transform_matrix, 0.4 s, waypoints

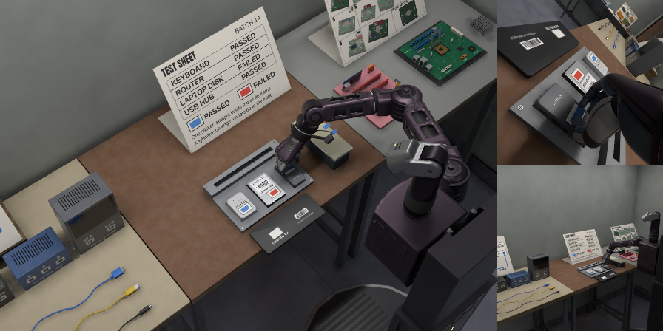R 480 7 832, 0 4 -100, -6 100 4, 6, tips 14 26 90, 15 53 92, 6 37 62, -8 34 56, -18 33 50. Base. Camera -318 766 2430, 45 -35 -82, -63 -78 -2
matrix: -0.998 -0.059 -0.002 0.480 -0.059 0.997 0.043 0.007 0.000 0.043 -0.999 0.832; gripper: 0.006; thumb: 0.014 0.026 0.090; index: 0.015 0.053 0.092; middle: 0.006 0.037 0.062; ring: -0.008 0.034 0.056; little: -0.018 0.033 0.050
base: 0.000 0.000 0.000

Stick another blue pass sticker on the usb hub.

matrix: -0.993 0.116 0.003 0.482 0.116 0.992 0.044 0.008 0.002 0.044 -0.999 0.833; gripper: 0.005; thumb: 0.015 0.026 0.090; index: 0.015 0.052 0.092; middle: 0.006 0.037 0.063; little: -0.017 0.033 0.050
